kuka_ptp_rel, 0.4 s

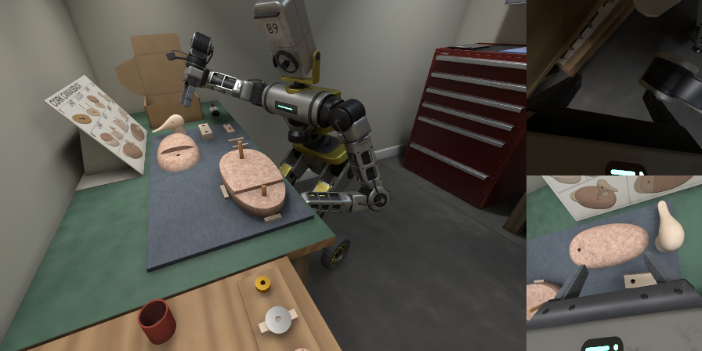R joints 114 56 -68 118 -85 106 80, 404 -222 966, 51 0 -86, -26 -95 -16, 99. L joints -6 30 -26 118 -151 93 -40, 289 178 476, 3 -12 -99, -97 -25 0, 110. Torso joints 168. Base. Camera 746 643 1197, -52 -66 -54, -76 65 -6

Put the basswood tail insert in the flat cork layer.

R: PTP_REL {A1 -0.04, A2 0.04, A3 -0.01, A4 0.10, A5 -0.03, A6 -0.04, A7 0.05}
L: PTP_REL {A1 9.93, A2 -1.01, A3 -14.80, A4 -3.42, A5 -1.05, A6 -0.37, A7 11.38}
